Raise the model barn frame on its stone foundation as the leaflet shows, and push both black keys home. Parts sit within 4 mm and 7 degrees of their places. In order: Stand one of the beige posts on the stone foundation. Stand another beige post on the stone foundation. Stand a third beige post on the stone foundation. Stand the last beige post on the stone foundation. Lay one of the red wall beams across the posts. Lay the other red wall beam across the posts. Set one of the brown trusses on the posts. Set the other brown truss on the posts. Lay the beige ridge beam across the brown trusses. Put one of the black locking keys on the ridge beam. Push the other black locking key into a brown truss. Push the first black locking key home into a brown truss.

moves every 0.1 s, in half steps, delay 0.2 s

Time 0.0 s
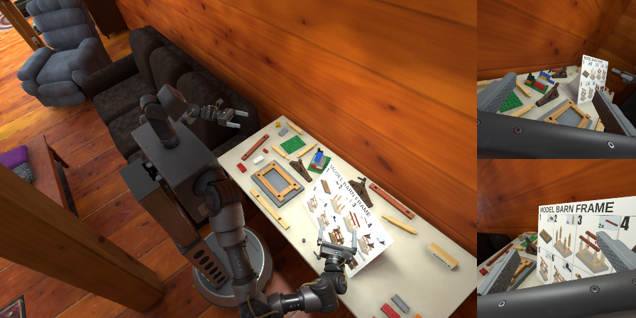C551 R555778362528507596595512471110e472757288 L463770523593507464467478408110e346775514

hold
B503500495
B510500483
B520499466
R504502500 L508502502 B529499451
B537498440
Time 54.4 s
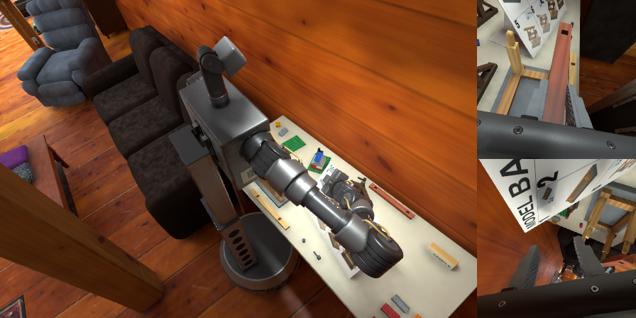C551 R553773422485557581437558448049e561703310 L482790458546558433417500444026e408746553

hold
hold
L498504499
L497510501
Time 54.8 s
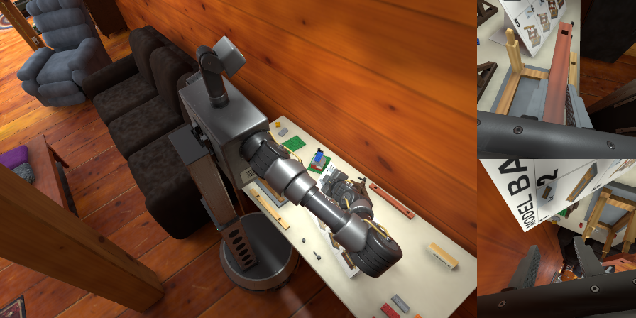C551 R553773422485557581437558448049e561703310 L482790458546558433417500443026e409746553

L497512501
L500514500
L501518498
L500520500
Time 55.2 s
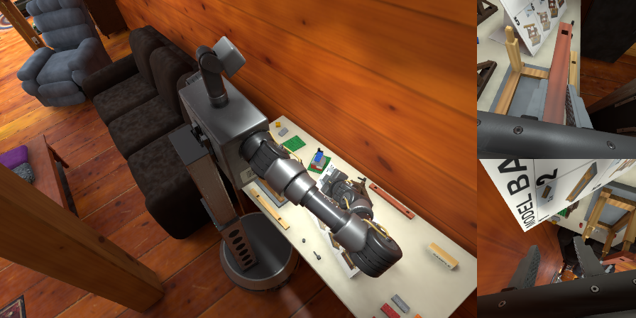C551 R553773422485557581437558448049e561703310 L482792458546558433418500443026e408746553

L500522500
L499522502
L500522500
L500522500
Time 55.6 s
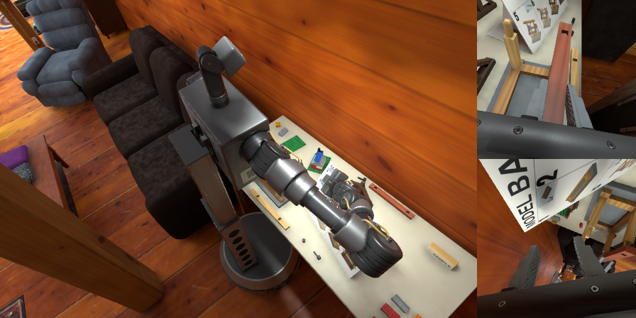C551 R553773422485557581437558448049e561703310 L482797458546558433417500444026e407748551

L500516500
L500510500
hold
hold
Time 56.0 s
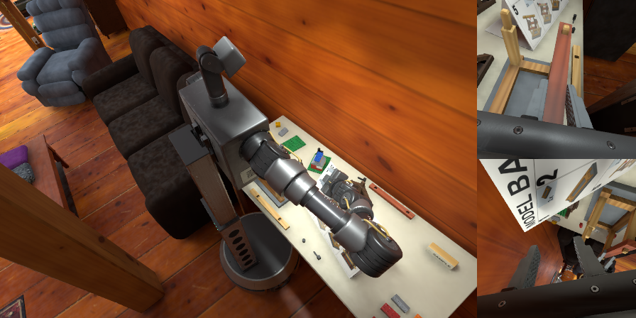C551 R553773422485557581437558448049e561703310 L482801458546558433418500443026e407748550

hold
L500500500500502500528
hold
hold
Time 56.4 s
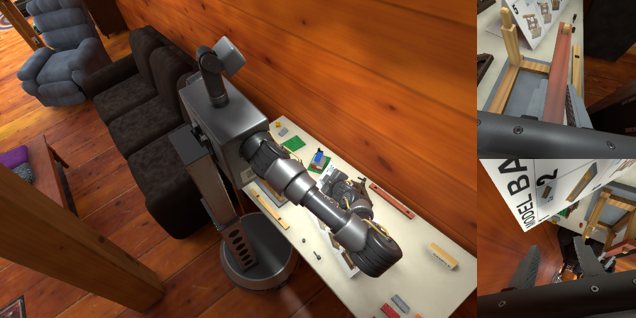C551 R553773422485557581437558448049e561703310 L482801458546557432417500444029e407748550

hold
hold
hold
L496492505
L491474512
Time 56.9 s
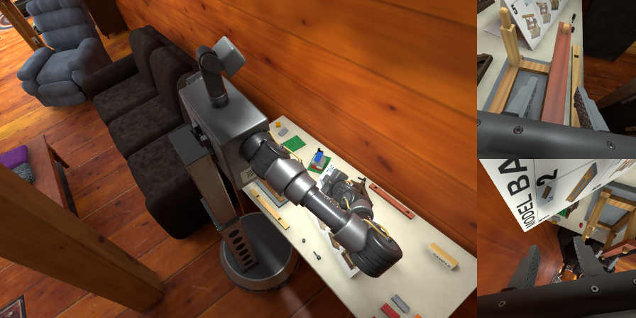C551 R553773422485557581437558448049e561703310 L482801458546558432417500444054e407748550

L488454526499498502500
L487434542499494502500
L494434568499492504500
L508452593496488505500
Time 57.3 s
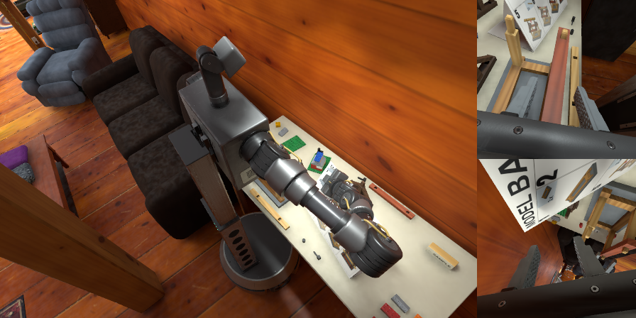C551 R553773422485557581437558448049e561703310 L480792463546558433418499443054e405742556

L525472612494484504500
L531480618494482504500
L534484621493482506500
L533488619495480507500
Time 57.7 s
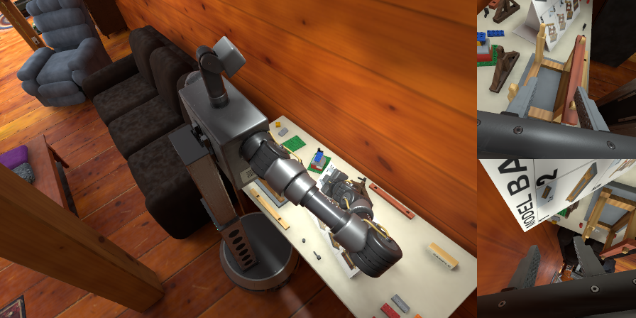C551 R553773422485557581437558448049e561703310 L484785484551558436425495435054e402726567

L532490621495478507500
L531492618493480506500
L533496623493480506500
L533500623493480506500
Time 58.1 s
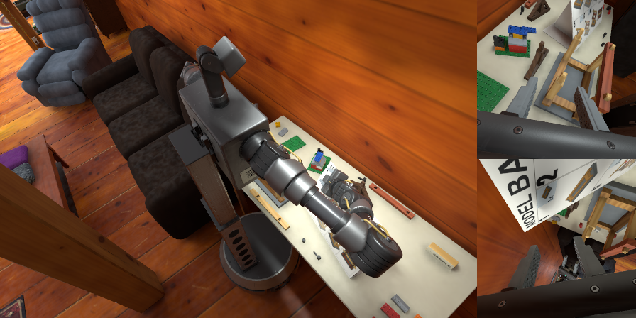C551 R553773422485557581437558448049e561703310 L490782508557558441435488425054e399714572

L532502616494482504500
L528500609494484504500
L524502592497488503500
L518502566499492502500
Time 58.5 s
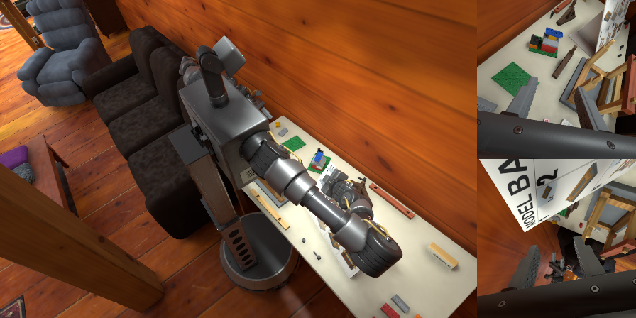C551 R553773422485557581437558448049e561703310 L496782532562557446445482418054e400709574

L511504538499496502500
L506502519
hold
hold
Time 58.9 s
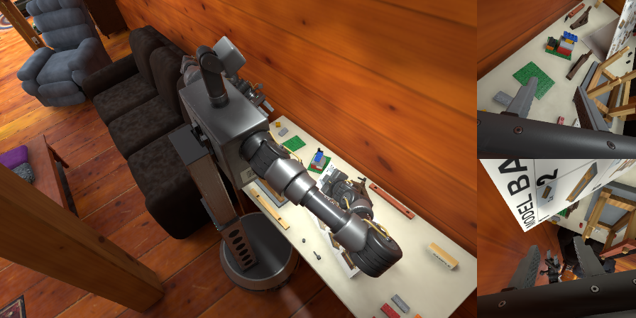C551 R553773422485557581437558448049e561703310 L499783542563557448449481416054e401709574

hold
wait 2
R500498500 L500504500
Re501504498 L500512500e501506503
Re500508496 L500520500e501516503
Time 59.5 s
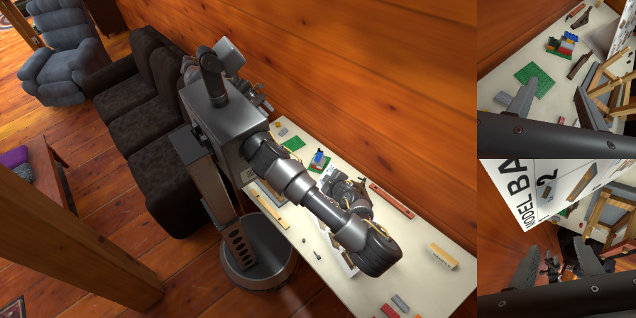C551 R553773422485557581437558448049e561703310 L499783542563558448449481416054e401709574

Re498514493 L500526500e499524502
Re498514493 L500532500e500530500
Re498518493 L500538500e500538500
Re496520492 L500540500e498542499
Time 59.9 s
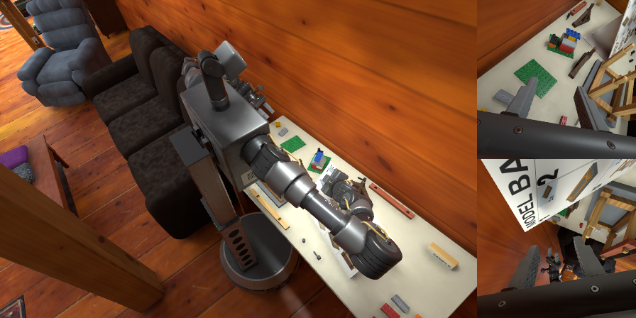C551 R553773422485557581437558448049e561705309 L499789542563558448449481416054e402713575

Re496522492 L498540499e498542499
Re496520492 L499540497e500540500
Re498520493 L500536500e500536500
R500500500e498516495 L500532500e500532500
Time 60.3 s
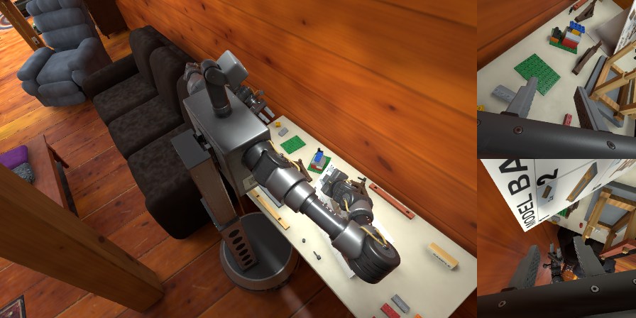C551 R553773422485557581437558448049e560709308 L499797542563558448449481416054e401722575

Re499514497 L500526500e500526500
L500518500e500518500
L500510500
hold
